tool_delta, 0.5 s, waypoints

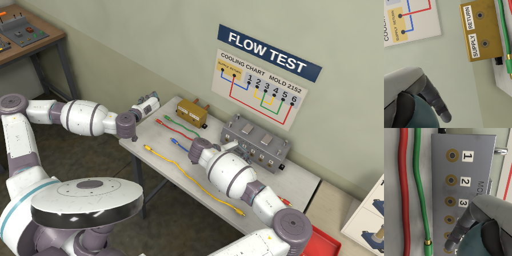R 311 1024 727, 78 51 -38, 47 -7 88, 11, tips 21 36 153, 23 80 155, 8 54 93. L -153 931 1034, -25 29 92, -91 27 -33, 13, tips 22 -35 153, 23 -81 154, 9 -55 93. Base. Camera 1080, 5 74 67, 100 -7 0

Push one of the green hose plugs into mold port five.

R504500503499498499501t500500500i500501500m500500500 L596460494458513503500t500500500i500499500m499500500 B500500500
